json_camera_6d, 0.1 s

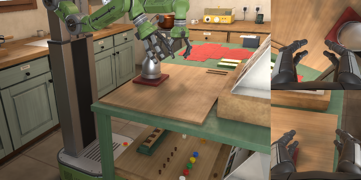R 112 -147 1068, 56 82 13, -33 37 -87, 110, tips 19 -63 146, 18 63 147, -18 63 147, -18 -63 147. L 225 -181 1338, 2 93 37, -100 3 -1, 46, tips 19 31 146, 18 -31 146, -18 -32 146, -18 31 146. Base. Camera 481, -3 -93 -38
{"right": {"position": [0.112, -0.147, 1.068], "rotation": [0.761, -0.443, -0.473, -0.328, 0.366, -0.871], "gripper": 0.110, "thumb": [0.019, -0.063, 0.146], "index": [0.018, 0.063, 0.147], "middle": [-0.018, 0.063, 0.147], "ring": [-0.018, -0.063, 0.147]}, "left": {"position": [0.225, -0.181, 1.338], "rotation": [0.022, 0.374, -0.927, -0.999, 0.031, -0.011], "gripper": 0.046, "thumb": [0.019, 0.031, 0.146], "index": [0.018, -0.031, 0.146], "middle": [-0.018, -0.032, 0.146], "ring": [-0.018, 0.031, 0.146]}, "base": [0.000, 0.000, 0.000]}

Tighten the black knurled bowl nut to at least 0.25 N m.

{"right": {"position": [0.112, -0.147, 1.067], "rotation": [0.762, -0.442, -0.473, -0.328, 0.366, -0.871], "gripper": 0.110, "thumb": [0.019, -0.063, 0.146], "index": [0.018, 0.063, 0.147], "middle": [-0.018, 0.063, 0.147], "ring": [-0.018, -0.064, 0.147]}, "left": {"position": [0.229, -0.174, 1.378], "rotation": [0.023, 0.378, -0.926, -0.999, 0.036, -0.010], "gripper": 0.046, "thumb": [0.019, 0.031, 0.146], "index": [0.018, -0.032, 0.146], "middle": [-0.018, -0.031, 0.146], "ring": [-0.018, 0.031, 0.146]}, "base": [0.000, 0.000, 0.000]}
